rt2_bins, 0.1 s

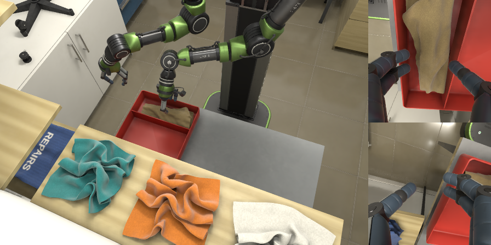R 371 -499 166, 0 0 -100, -38 93 0, 40, tips 0 -29 145, 12 28 146, -12 28 146. L 381 -232 122, 0 0 -100, 100 0 0, 57, tips 0 38 145, 12 -37 146, -12 -36 146. Base. Camera 951 163 1183, -42 -24 -88, -38 92 -8

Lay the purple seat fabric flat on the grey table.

0 128 128 128 128 128 128 174 128 128 128 128 128 128 128 128 128 128 128 129 128 128 128 138 128 128 128 128 128 128 128 128 128 128 128 128
